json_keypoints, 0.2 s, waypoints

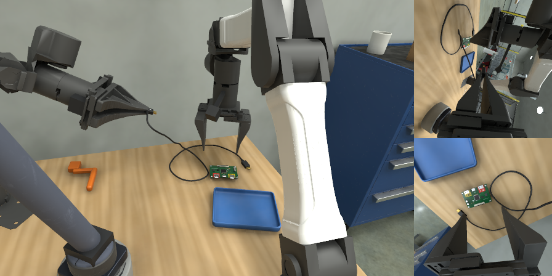R 350 -78 60, -10 -4 -99, -24 97 -2, 75. L 278 80 155, 24 -91 -33, 15 -30 94, 7. Camera -188 -212 421, 81 25 -52, 33 -94 6
{"right": {"points": [361.8, -73.0, 179.4, 361.5, -124.4, 61.0, 339.1, -32.4, 59.0]}, "left": {"points": [249.2, 189.0, 195.3, 280.0, 75.6, 167.7, 275.9, 83.7, 142.5]}}

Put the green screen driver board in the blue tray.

{"right": {"points": [368.4, -75.0, 164.6, 367.3, -128.1, 47.1, 337.9, -38.2, 44.8]}, "left": {"points": [248.8, 189.1, 194.9, 279.5, 76.6, 164.6, 276.5, 82.7, 145.7]}}
